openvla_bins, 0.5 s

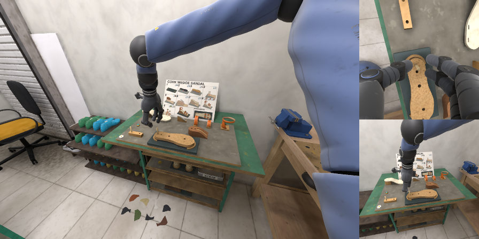R -143 12 653, -7 71 70, 48 -59 65, 23, tips 0 -24 176, 15 22 178, -15 22 178. Base. Head -9 30. Camera 474, 0 -87 -50

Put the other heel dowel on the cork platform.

42 119 152 131 116 134 40 128 128 128 128 128 128 128 128 128 128 128 128 128 128
